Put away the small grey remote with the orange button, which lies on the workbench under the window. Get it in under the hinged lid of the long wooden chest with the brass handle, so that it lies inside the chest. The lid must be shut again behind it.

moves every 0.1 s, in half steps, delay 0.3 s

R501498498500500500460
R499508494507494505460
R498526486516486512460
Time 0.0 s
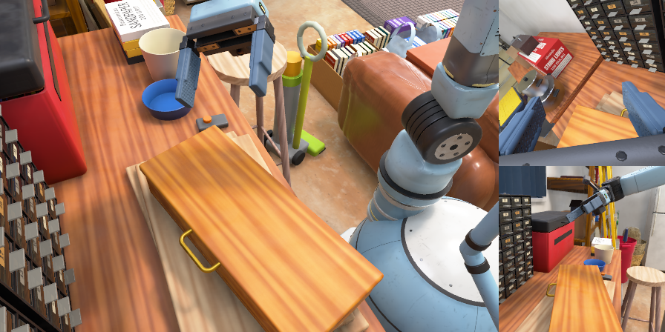C549 R492572340491539408411539525094e604523408

R494538481524480515460
R494542481527478517460
R494542481527478517460
R497540480527478517460
R494540481527478517464
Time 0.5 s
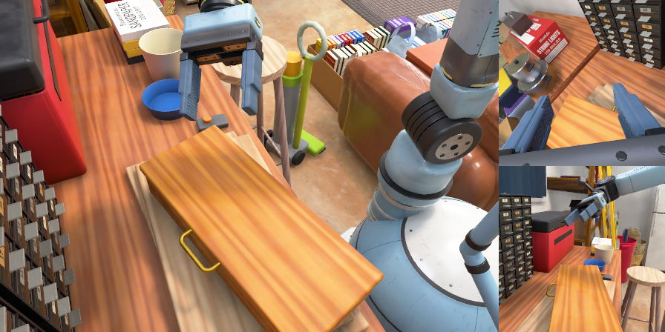C549 R491578337497550413406529519069e601523407

R494540484527476517500
R493540483526476516500
R493540483524478517500
R493540483526478519500
R493540483527478517500
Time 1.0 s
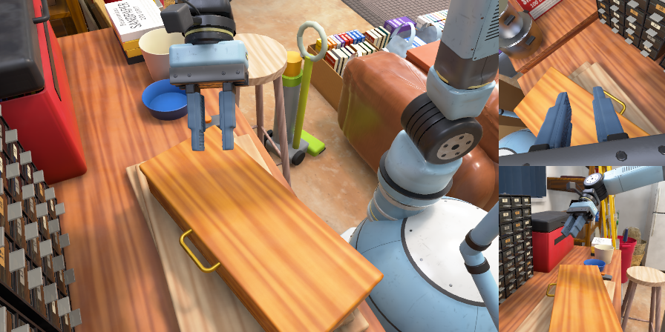C549 R490589332505570428401510504024e592525404

R491540481527478517500
R492540484526478519500
R493538483526478519500
R492536484527478517500
R490538483527478517500
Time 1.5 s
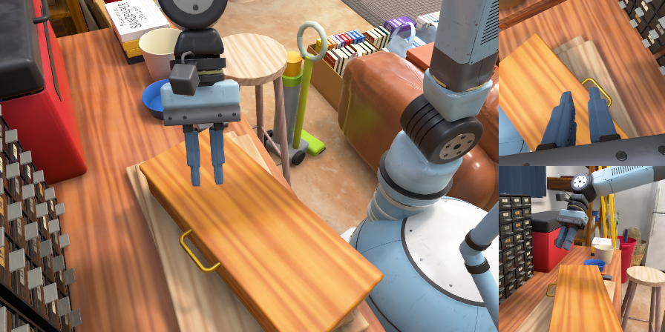C549 R487601328505585448401496484020e585526400

R490538483526478516500
R489538485526478516500
R489538485527478517500
R490536486526478519500
R489540487526478519500
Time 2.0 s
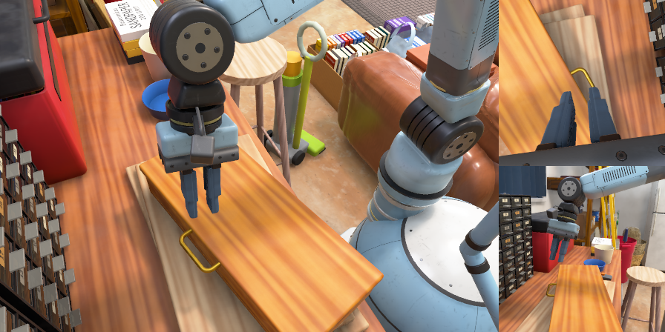C549 R485611324500595470408488462020e580528394

R489540495526478519500
R490540497527478517500
R492528501521484512500
R497512500
hold
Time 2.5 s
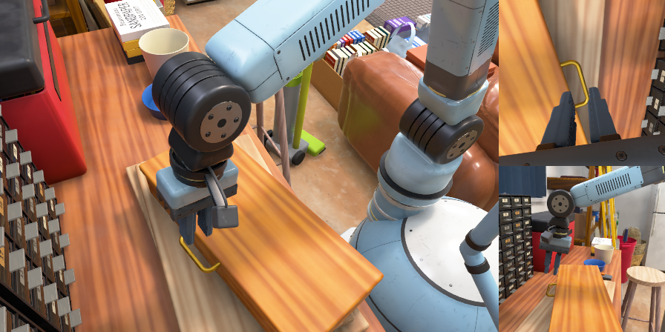C549 R482622321488599492420485441020e576530388

hold
hold
hold
hold
hold
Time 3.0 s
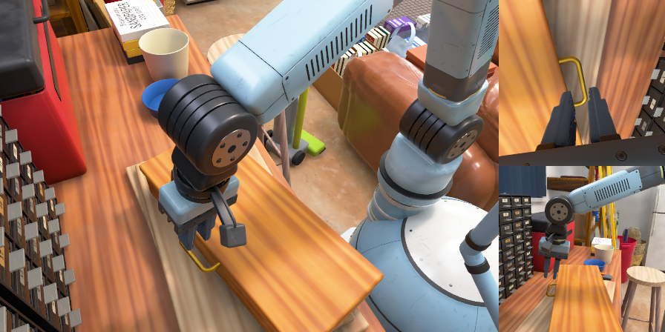C549 R481625321484599498424486436020e575531385

R501496498
hold
hold
hold
R496524499
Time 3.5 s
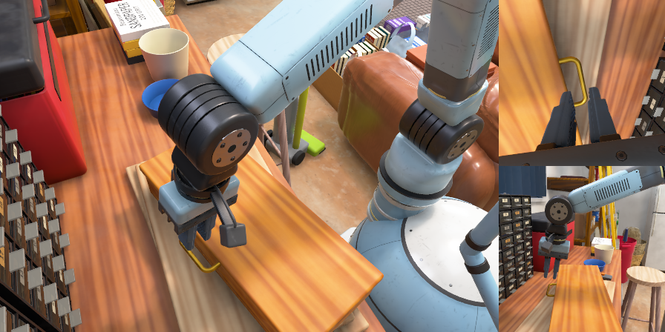C549 R481625321484599498424486436020e575531385

R491548499
R488556499
R491548499e484510484
R494542498
R495534497
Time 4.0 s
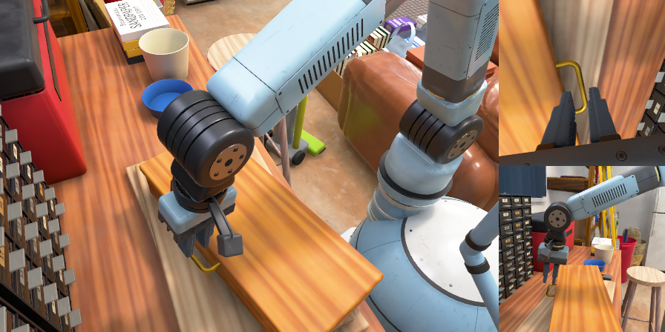C549 R480631321484599498424487436020e573532384

R494524501
R497518500
R498510499
hold
hold
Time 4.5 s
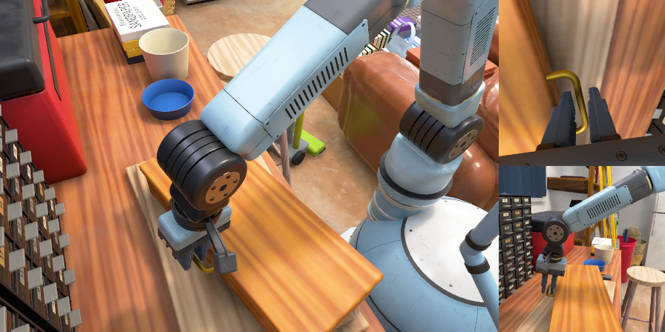C549 R478641321484599498424487436020e569534381

R502498501500498500486
hold
hold
hold
hold
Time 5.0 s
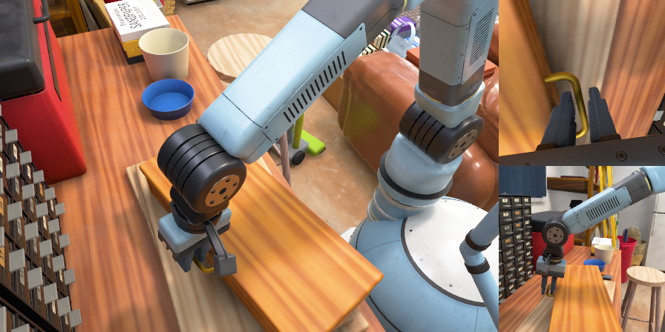C549 R478642321484599498425486436018e568535381

hold
R498494499499502502500
R500484500498502503500
R502468501495502507500
R505448503491502509500
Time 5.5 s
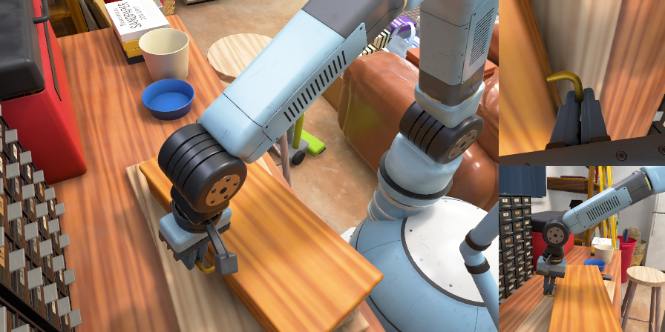C549 R478642321484599498425486435008e568535381

R510432507489502512500
R516416512488502514500
R524408517486502517500
R531404525484502518500
R540406531484502518500
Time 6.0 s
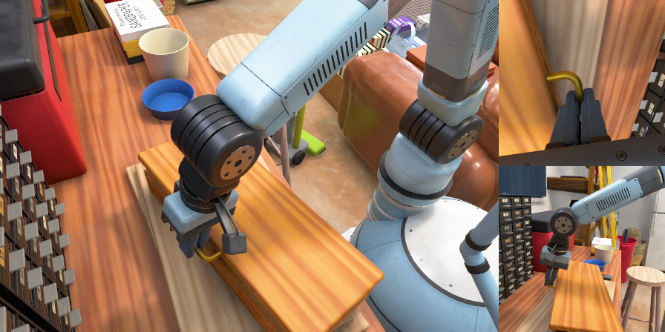C549 R479631322476597492426476437008e575531385

R547410538484502516500
R551418542483502517500
R558426546483502517500
R563432550484502518500
R568442556486502517500
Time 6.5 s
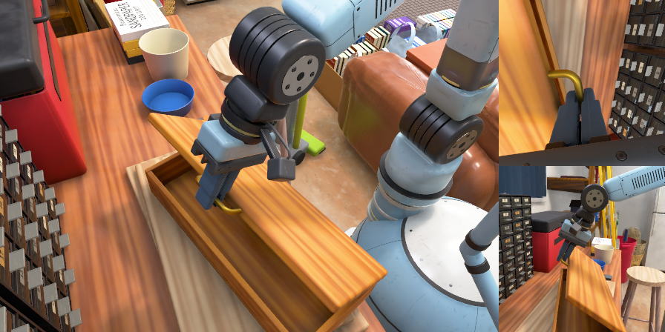C549 R488608329461589479432456441008e597524399

R570450557484500516500
R570462557484500516500e607516566
R565472554487502515500e597520567
R558482549489502512500
R552488544490500510500
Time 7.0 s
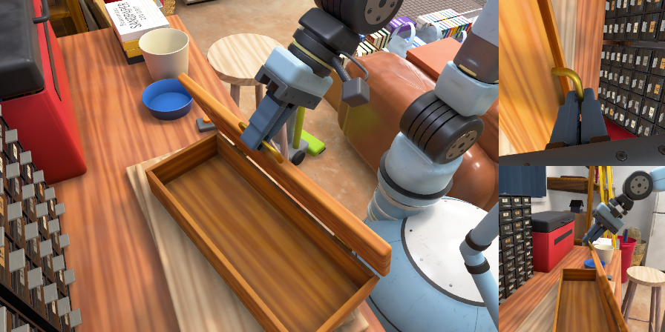C549 R504593343447577466441437449008e627523415

R545494537491500509500
R535498530493502507500
R525500523494502505500
R520500517
R514500512497500500500
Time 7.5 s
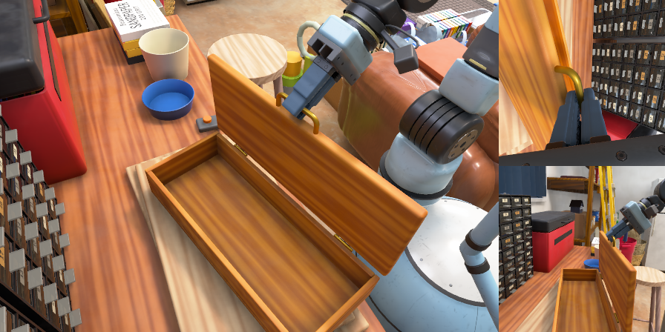C549 R518589354438567459449426456008e649529430

R507500507497500500512
hold
hold
hold
hold
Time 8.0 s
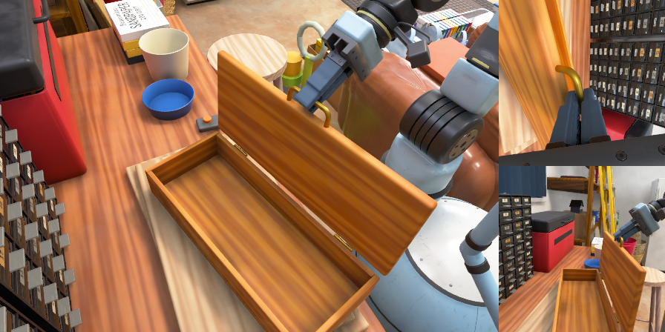C549 R522590357436563457452423458008e656532435

hold
hold
hold
R519480511
R534466529498504499500
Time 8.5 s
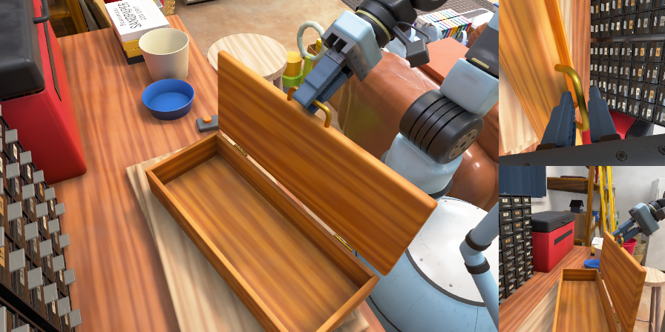C549 R522590358436564457451423459020e656532435

R532474552492514494500
R512500565485524487500e543520506
R493522571480530486500e525510496
R480534569480532486500e509502487
R474542565480532486500e497494480
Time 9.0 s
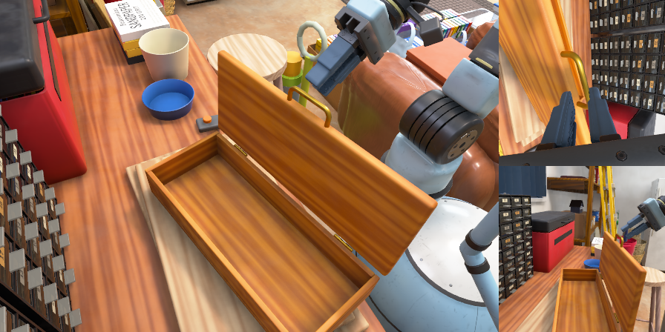C549 R527586365435564459446423465020e663536437

R470546562480530486500
R469546561480530486500
R472548561482530484500
R472546561482532484500
R472546561480532486540
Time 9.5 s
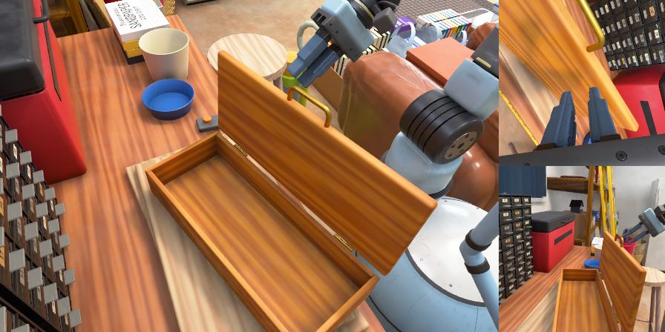C549 R521596383433566465431428496020e665536434

R470546562480532486540
R470546562480530486540
R472548561480530486540
R470548560480530486536e445482495
R468548558482532484500e439480493
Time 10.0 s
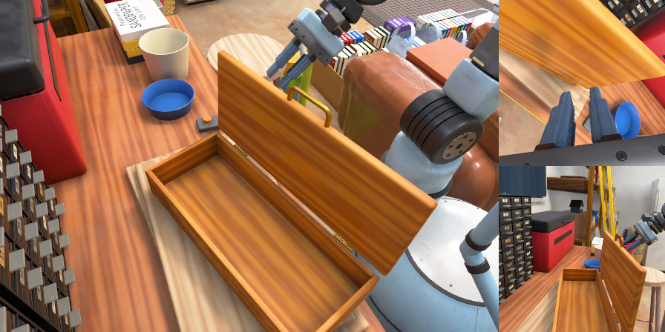C549 R513609399433569472425440529026e658532429

R465546559482532484500
R463546555480530486500
R460546553480530486500
R456548548480532486500
R452546544480532486500
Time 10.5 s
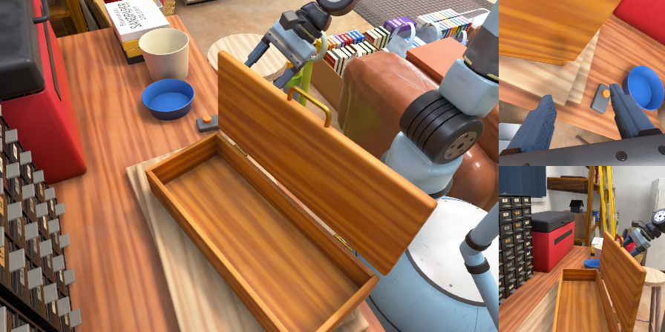C549 R505622415436573477431458559066e642527427

R448546539482530484500
R442544533483530486500
R440546529482530487500
R443546525480530486500
R454554519480530486500
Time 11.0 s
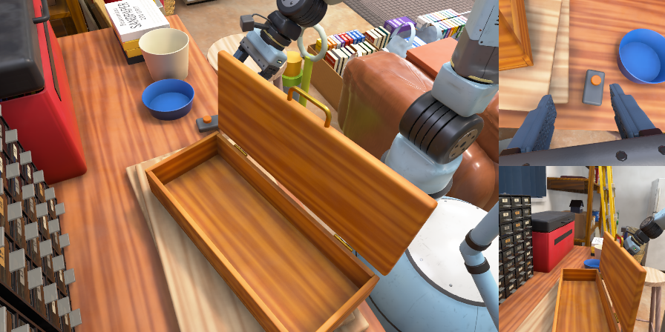C549 R492635427440578480446479582066e618523420

R472560512482528487500
R487540505489518492500e438516466
R496512502497508498500
hold
hold
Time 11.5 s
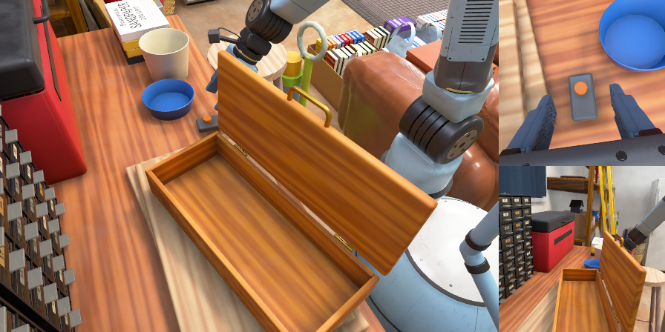C549 R480649432445582482468500595066e586526403

hold
R501498498
R500502497
R494526491
R490550486
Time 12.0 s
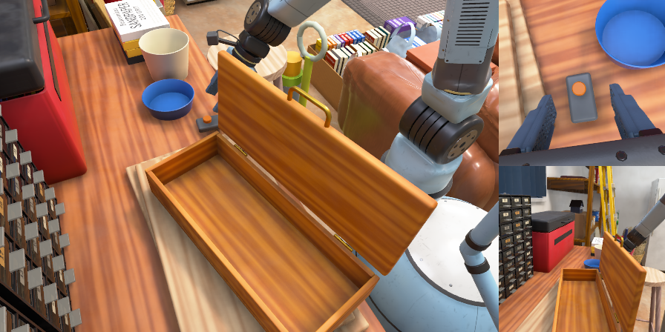C549 R480650432445582483470500595066e584527402

R488558486
R489548492
R489536495
R492526497
R495514497
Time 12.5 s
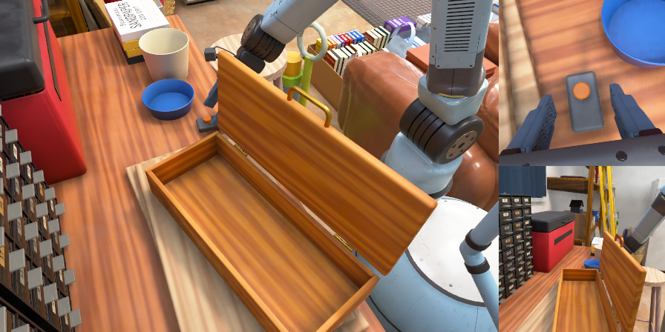C549 R478660430445582483470500595066e575529398

hold
hold
R502496501500500500470
hold
hold
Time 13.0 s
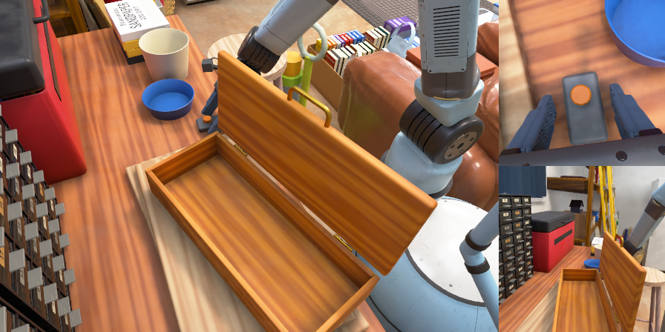C549 R476665429445582483470500595066e567532396

hold
hold
hold
R501496498e499502492
R501484498
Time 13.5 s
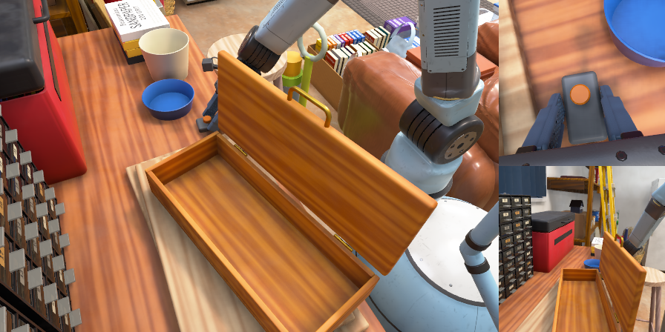C549 R476665429445582483470500595044e567532397

R500470497
R500456500
R500448500
R500444500
R500448500
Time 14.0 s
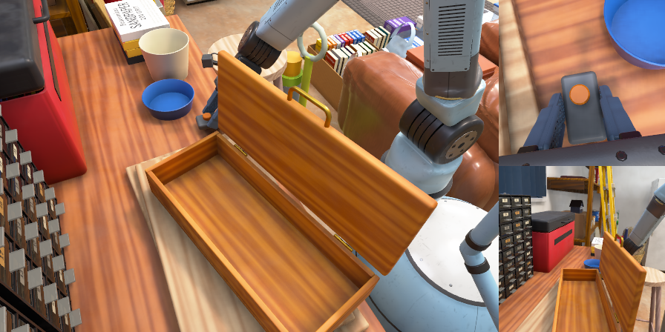C549 R476661429445582483470500595043e570531396

R501466498
hold
R500496500
hold
hold
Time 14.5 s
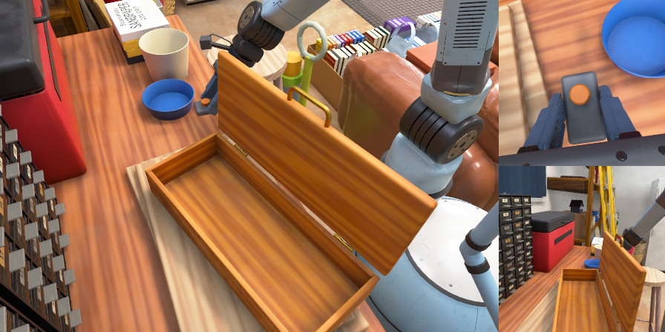C549 R476650429445582483470500595043e581527400

R499474492500484500500
R496452485500468500500
R489446475500462500500
R479458461500462500500
R475466453500462500500
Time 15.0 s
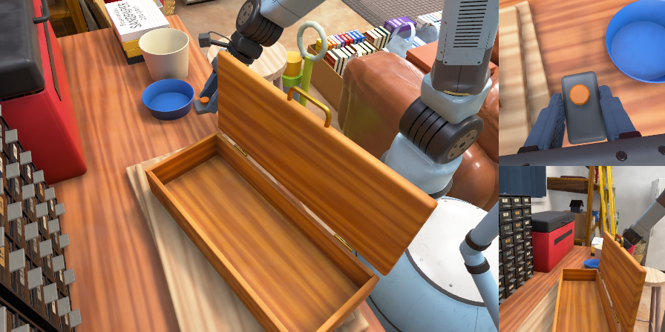C549 R476647428447582479463500593043e582527400

R472472450500460500500e467510481
R472474450500460500500e462512478
R471474448500462500500
R473474451497462500500
R474474450497462500500
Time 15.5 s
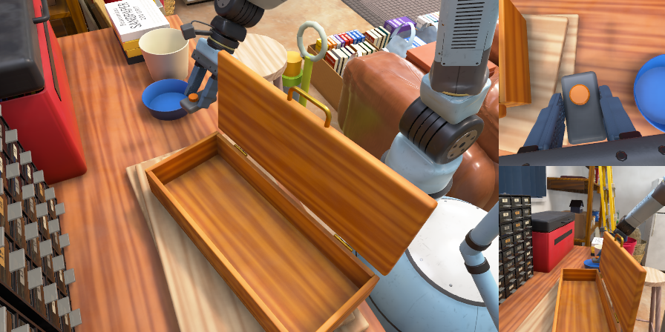C549 R470638417458582462433500574043e579528400

R474476450500462500500
R478476448500462500500
R482478446500462500500
R489476443500462500500
R493480441500462500500
